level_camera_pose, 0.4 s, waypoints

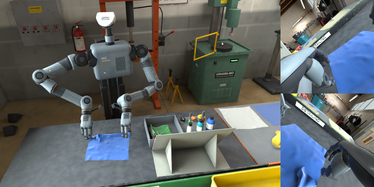R -359 886 1009, 0 99 -13, 5 -13 -99, 32, tips 17 24 123, 26 72 124, 6 72 124, -13 40 66. L -130 884 1018, 1 99 -13, -5 14 99, 46, tips 17 -16 123, 26 -78 124, 6 -78 125, -13 -40 67. Base. Camera 1782, -2 50 87, 100 4 0
R410722502500599487505487401032t500500500i500500500m500500500r500500500 L468721504501599487495514599046t500500500i500500500m500500500r500500500 B500500500

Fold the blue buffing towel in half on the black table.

R410731500499600498505498400039t500495500i500502501m500503500r500500501 L467731500500600497497503600046t500501500
